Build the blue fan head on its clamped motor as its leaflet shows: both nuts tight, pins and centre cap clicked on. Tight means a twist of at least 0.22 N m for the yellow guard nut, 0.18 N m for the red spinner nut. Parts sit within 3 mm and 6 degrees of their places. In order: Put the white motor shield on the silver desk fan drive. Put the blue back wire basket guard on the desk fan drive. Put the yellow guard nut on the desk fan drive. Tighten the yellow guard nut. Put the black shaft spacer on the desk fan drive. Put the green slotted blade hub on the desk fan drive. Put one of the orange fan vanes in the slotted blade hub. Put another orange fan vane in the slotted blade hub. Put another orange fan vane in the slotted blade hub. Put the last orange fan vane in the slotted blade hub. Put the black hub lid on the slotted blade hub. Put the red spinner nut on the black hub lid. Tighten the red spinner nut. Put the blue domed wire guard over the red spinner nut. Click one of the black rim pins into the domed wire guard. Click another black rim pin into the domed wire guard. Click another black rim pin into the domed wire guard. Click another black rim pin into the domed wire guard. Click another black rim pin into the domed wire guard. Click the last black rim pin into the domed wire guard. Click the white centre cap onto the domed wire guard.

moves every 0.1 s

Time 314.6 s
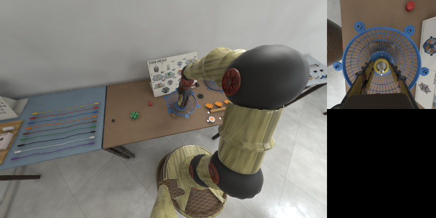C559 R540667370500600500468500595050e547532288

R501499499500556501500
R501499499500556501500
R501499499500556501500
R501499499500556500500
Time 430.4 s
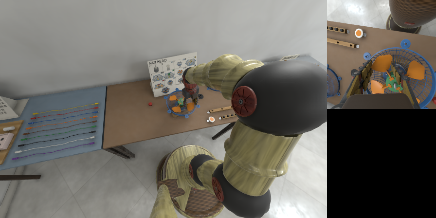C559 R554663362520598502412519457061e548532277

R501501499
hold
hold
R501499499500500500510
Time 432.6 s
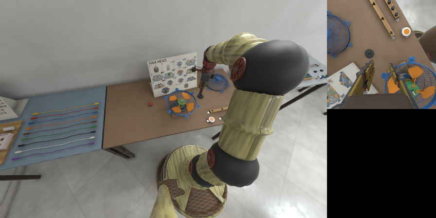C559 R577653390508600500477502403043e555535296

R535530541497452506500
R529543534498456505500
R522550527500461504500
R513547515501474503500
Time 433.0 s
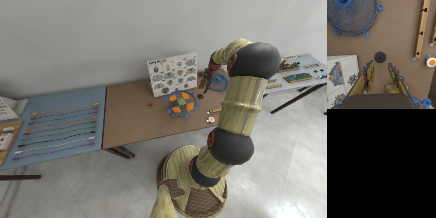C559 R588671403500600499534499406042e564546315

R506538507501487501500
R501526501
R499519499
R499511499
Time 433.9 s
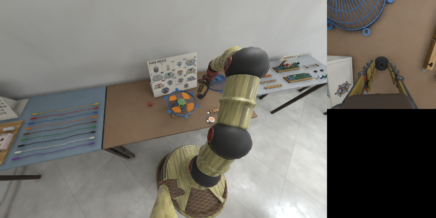C559 R589684405500600499540500408042e567553322

hold
hold
R498498498
hold
hold
R499498499
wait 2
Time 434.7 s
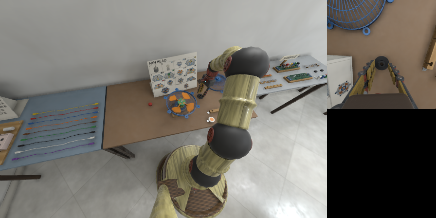C559 R589683404500600499540500408042e567553322

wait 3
R499501499
R499504498501500500500
R499508498
R499510498
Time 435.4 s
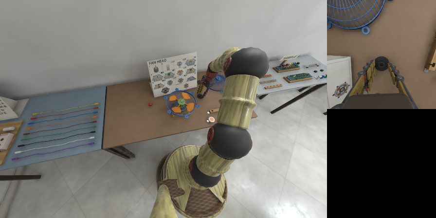C559 R589686404500600500540500408042e567553323

R499510499
R499508499
R499504499
R499501498
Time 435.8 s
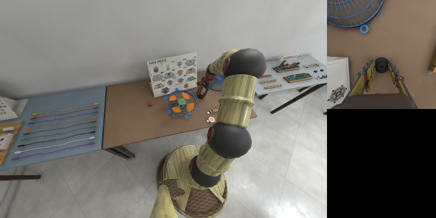C559 R589690404500600500540500408042e567555324

hold
hold
hold
R500499499500500500475
hold
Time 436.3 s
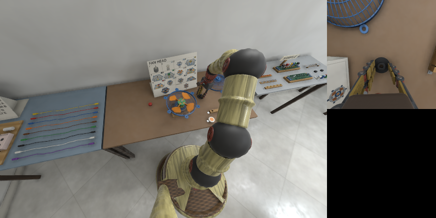C559 R589690404500600500540500408042e568555324

hold
hold
hold
hold
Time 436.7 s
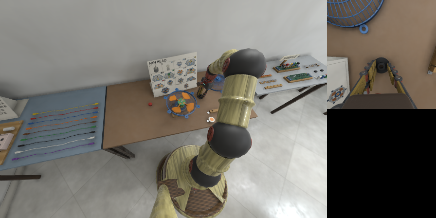C559 R589690404500600500540500408032e568555324

hold
hold
hold
hold
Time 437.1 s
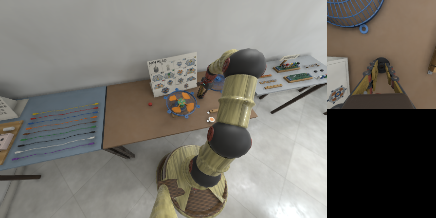C559 R589690404500600500540500408023e568555324

R499498499500500500492
hold
hold
hold
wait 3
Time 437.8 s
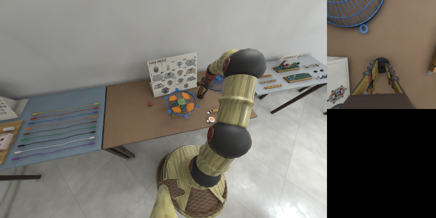C559 R589690404499600500540500408023e568555324

R499498499500500499504
hold
hold
hold
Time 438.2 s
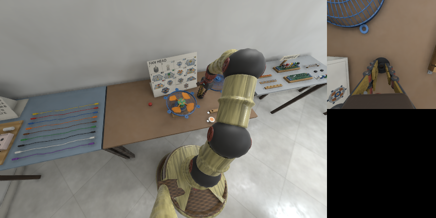C559 R589690404500600500540500408023e567555324

R500492499
R500483499
R498468499
R495456496
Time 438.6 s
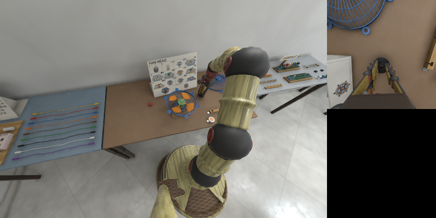C559 R588682404500600500540500408023e566552321

R489443492
R483436487500499501500
R473437480
R464443474
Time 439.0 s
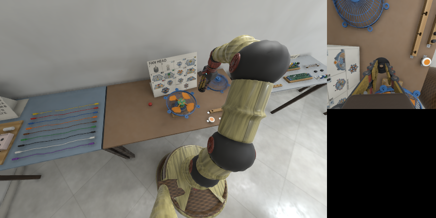C559 R580658398500600501540501409023e561542309

R454453468
R448463464
R444474460
R443483459
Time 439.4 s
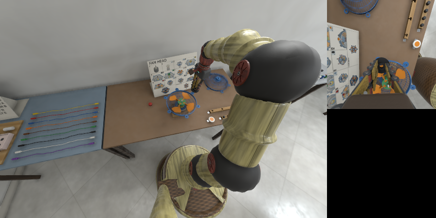C559 R560645385501600501540501409023e553532291

R445494460
R450502464
R461508471
R472510479
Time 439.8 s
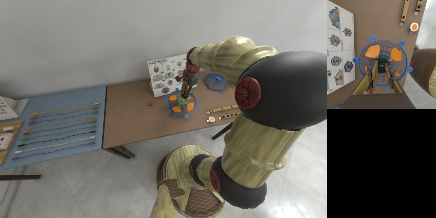C559 R542646372501600501541500409023e549529279

R484512488
R493512494
R498510497
R500506498
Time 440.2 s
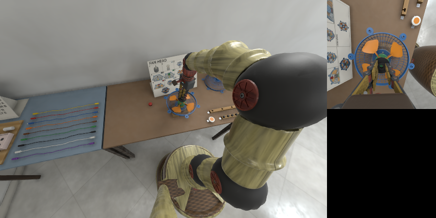C559 R539651370500600500540500409023e548530279

R501502499
hold
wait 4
R502499499
R503499499
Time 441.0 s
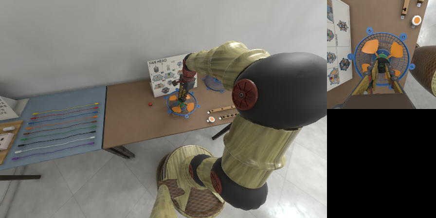C559 R539652370500600500541500409023e548530279

hold
hold
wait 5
R501500499
R501501499
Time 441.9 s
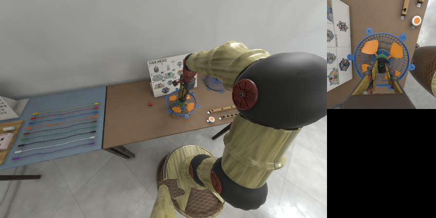C559 R540652370500600500541500409023e548530279

R501503499
R501504499
R501505499
R501504499
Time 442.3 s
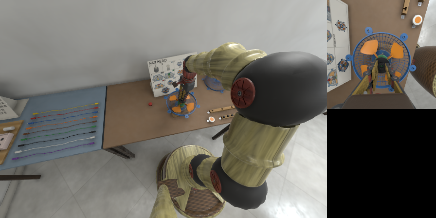C559 R540654370500600500541500409023e548531280

R500504499
R500504499
R501504499
R501504499
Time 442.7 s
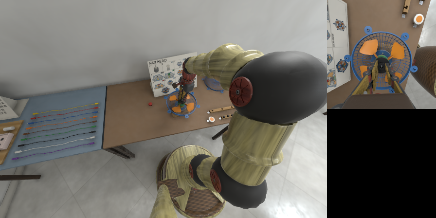C559 R540656370500600500541500409023e548531281

R501504499
R501504499
R501504500
R501503499
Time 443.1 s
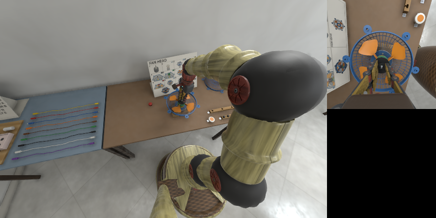C559 R540659370500600500541500409023e548531282

R501501499
hold
hold
R501499499500500500512
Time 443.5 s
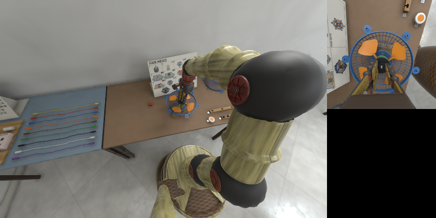C559 R540659370500600500541500409023e548532282

hold
hold
hold
hold
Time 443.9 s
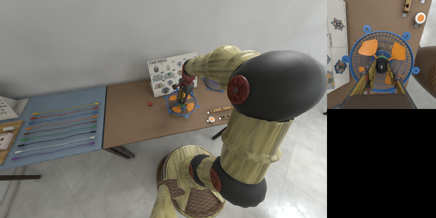C559 R540659370500600500541500409036e548532283

hold
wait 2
R501492499
R500484499500500500513
R495474501500498500500
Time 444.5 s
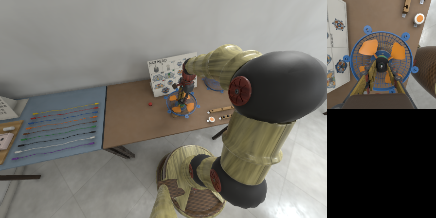C559 R540656370500600500541500409036e548531281

R487470502500494500500
R469473506500483500500
R451481509500472500500
R437492513500461500500
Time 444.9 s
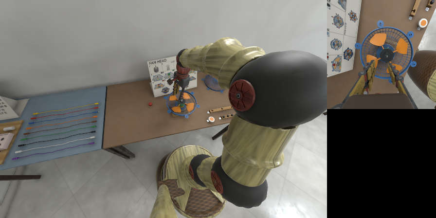C559 R528647372500600500559500419044e545530280

R431501514500454500500
R431512513499450500500
R433520512500449501500
R437530512500449502500
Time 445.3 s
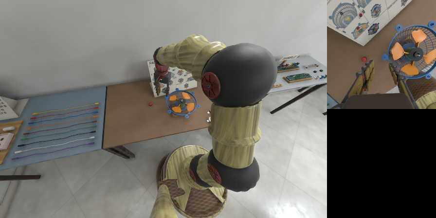C559 R501650378502600500596498472049e536534291

R442539511500451502500
R453549508500457501500
R464554506501464501500
R479548503501477502500
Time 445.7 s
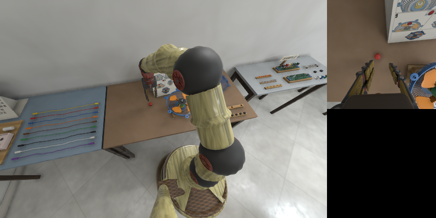C559 R483665381502600499597499526049e524543304

R490538501501490502500
R497527500
R500520499
R501512500
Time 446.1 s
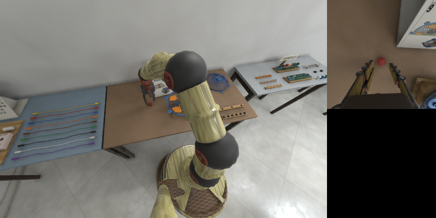C559 R479680382501600500592500540049e520548309

R501506500
R501502499
hold
hold
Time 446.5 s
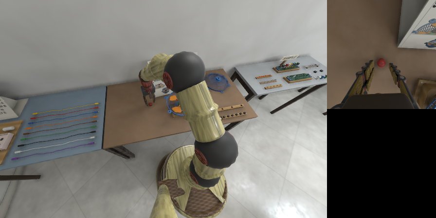C559 R479683382500600500592500540049e520549310

hold
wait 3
R500502500
R500505501500499500500
R500509501
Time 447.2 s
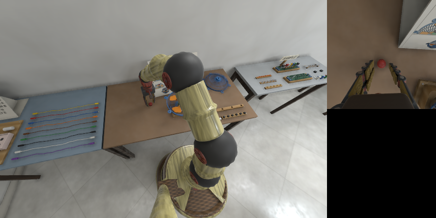C559 R478685383500600500592500540049e519550311

R500510501
R501510500
R501508500
R501505499
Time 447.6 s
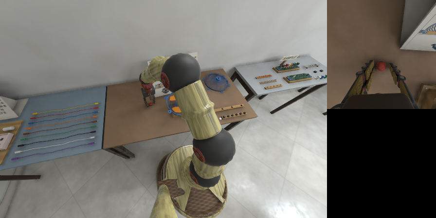C559 R478689383500600500592500540049e518552313

R501502499
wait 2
R501498499500500500460
R501498499500500500460
R501498500500500500460
hold
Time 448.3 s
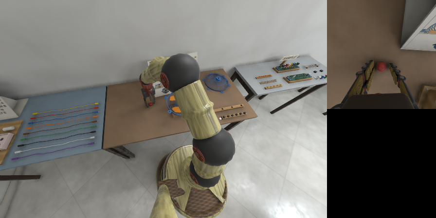C559 R478690383500600500592500540049e518552314

hold
R501499499500500500460
R501499499500500500462
hold
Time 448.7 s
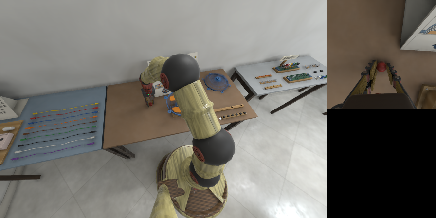C559 R478690383500600500592500540031e518552314

hold
hold
hold
hold
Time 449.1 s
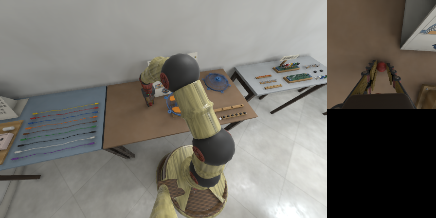C559 R478690383500600500592500540030e518552314

R501492499
R501483499500499500500
R503467499501490501500
R507456497500479500500
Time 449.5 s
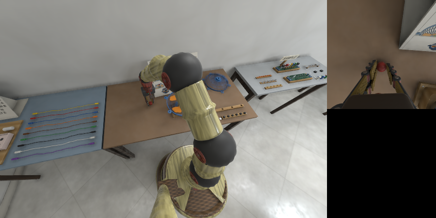C559 R479685383500600500590500544030e520549311

R514448496500466500500
R520447495500457500500
R527452494500452500500
R531457494500451499500
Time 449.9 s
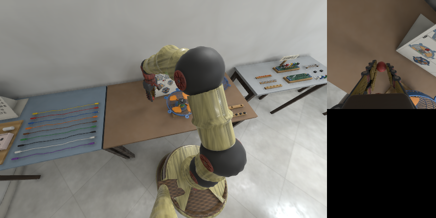C559 R485665381499600501554500584030e527540301

R534464493500450499500
R535468493500450499500
R537473492500450499500
R539475491500450499500
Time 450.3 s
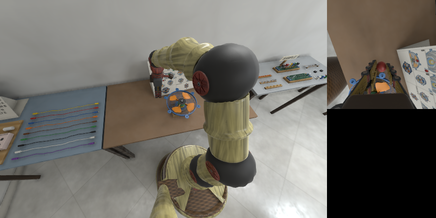C559 R498652379499600501488499599030e535534292

R542478491500450499500
R545479491500450499500
R548483489500450499500
R552487489500451499500
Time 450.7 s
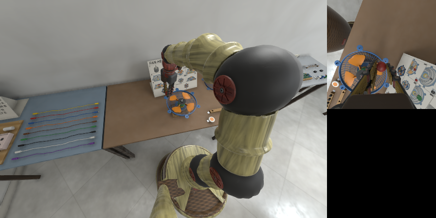C559 R515644375499600500428499569030e542531284

R556494487500453499500
R556500488500459499500
R546509490500474499500
R533515493
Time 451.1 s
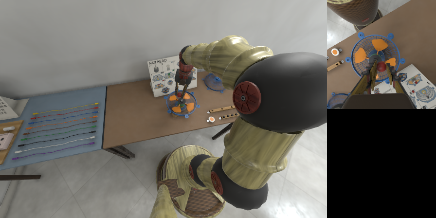C559 R535644371499600500402499522030e547529278

R518518496
R508516497
R503511498
R501506498
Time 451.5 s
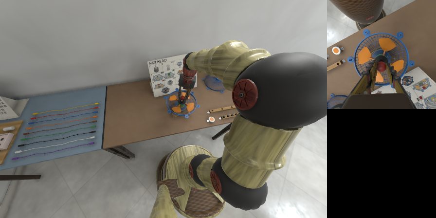C559 R540651370500600499402500520030e548530279

hold
hold
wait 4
R501499499
R501500499
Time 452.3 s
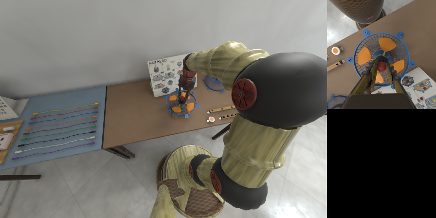C559 R539652370500600500402500520030e548530279

R501502499
R501503499
R501504499
R500503499
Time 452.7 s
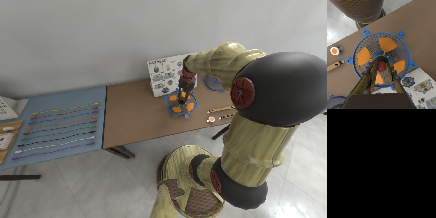C559 R539654370500600500402500520030e548531280

R500504499
R501504499
R501505499
R501504499
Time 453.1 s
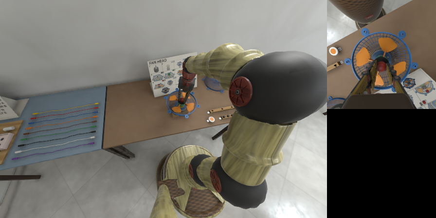C559 R539656370500600500402500520029e548531281

R501498499
hold
hold
hold
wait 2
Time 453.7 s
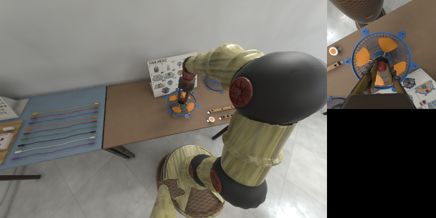C559 R539655370500600500402500520029e548531281

R501498499500521500500
R501498499500543500500
R501498499500555500500
R501498499500556500500
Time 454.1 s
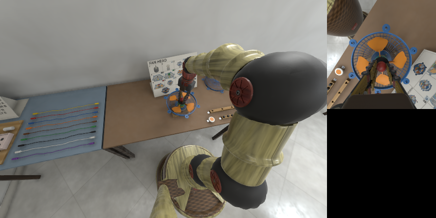C559 R539656370500600500428500569029e548531281

R501498499500556500500
R501498499500556500500
R501498499500556500500
R501498499499556500500
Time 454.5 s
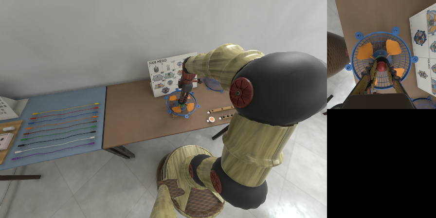C559 R539656370500600500497500600029e548531280

R501498499499556501500
R501498498500556501500
R501499498499556500500
R501499498499556500500
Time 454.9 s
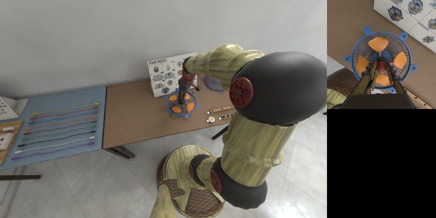C559 R539656370500600500568500573029e548531281

R500498498499556501500
R500498498500556501500
R500498498500556501500
R500499498499556501500
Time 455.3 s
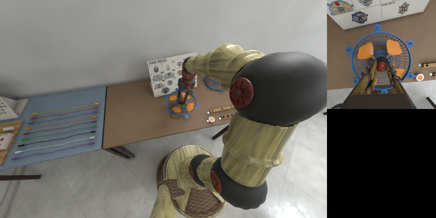C559 R539656369501600501600499505029e548531280

R500499498499556501500
R500499499499556501500
R500499499500556501500
R500498499500556501500
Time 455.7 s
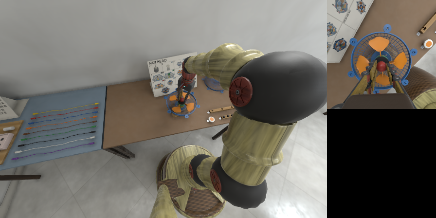C559 R540656370501600500575499434029e548531281

R500499499500556501500
R500499499500556501500
R500498499500556501500
R500498499500556501500
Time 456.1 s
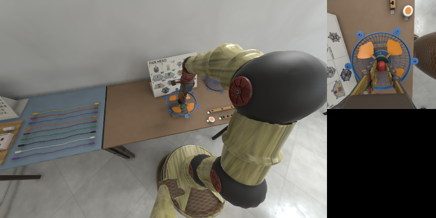C559 R539656370500600499507499400029e548531281

R500498499501556501500
R500499499501556500500
R500499499500556500500
R500499499500552500500
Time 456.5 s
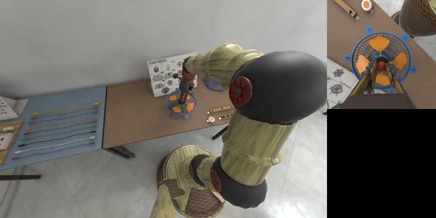C559 R539656370500600500435500424029e548531281

R500499499500535500500
hold
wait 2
R501499499500500500511
hold
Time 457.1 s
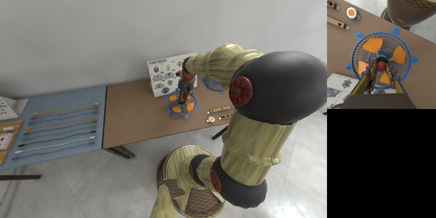C559 R539656370500600500421500439029e548531281

hold
hold
hold
hold
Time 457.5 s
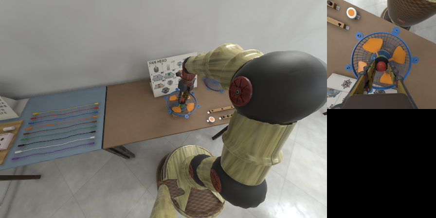C559 R539656370500600500421500439040e548531281

R500498499501488500500
R500498500501468500500
R501498499500452500500
R501498499500445500500
